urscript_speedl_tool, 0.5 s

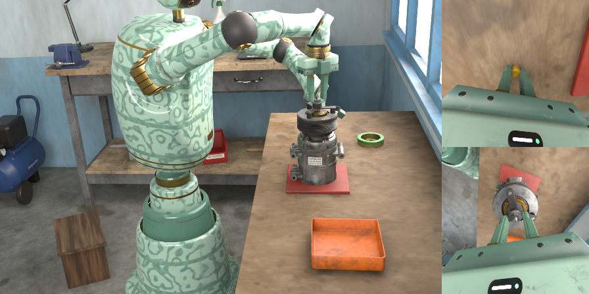R 248 518 1523, -2 100 -1, 93 2 36, 30. L 280 783 1737, 1 100 -1, -54 0 -84, 18. Base. Camera 797, -3 40 92, 100 7 0

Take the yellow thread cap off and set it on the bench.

speedl(in_tool([0.000, -0.001, 0.006, 0.00, 0.02, 0.02]), a=5) # right
rq_move(236) # right
speedl(in_tool([0.000, 0.000, -0.004, 0.00, 0.00, 0.00]), a=5) # left
rq_move(168) # left
set_base([0.000, 0.000, 0.000])
